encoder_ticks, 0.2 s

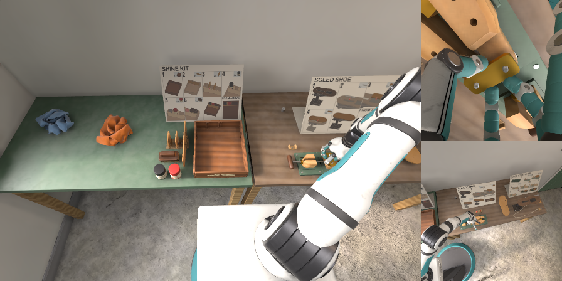R joints 46 53 96 1 31 -135, 443 -397 55, 1 0 -100, 3 100 0, 28, tips 0 -21 147, 99 -32 141, 13 18 146, -13 18 146, -90 -29 145. Torso joints 745. Base. Camera 11 182 917, 54 -1 -84, -3 -100 0
2574,2652,3137,2054,2397,510,28,0,-21,147,99,-32,141,13,18,146,-13,18,146,-90,-29,145,745,0,0,2048

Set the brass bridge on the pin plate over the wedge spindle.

2574,2652,3137,2057,2397,507,14,0,-15,145,100,-32,141,12,14,144,-12,13,144,-89,-29,145,745,0,0,2048
